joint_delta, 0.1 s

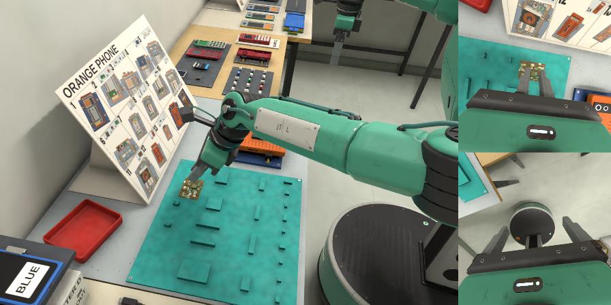R joints 91 36 -79 124 97 -99 88, 439 -104 959, 0 0 -100, 0 -100 0, 110. L joints 107 65 -120 99 72 -54 51, 664 448 854, 47 7 -88, 16 -99 1, 19. Torso joints 537. Base. Camera 423 982 1406, 23 -73 -64, -94 -34 6

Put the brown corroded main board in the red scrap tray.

L481503498504461527524500 B500500500
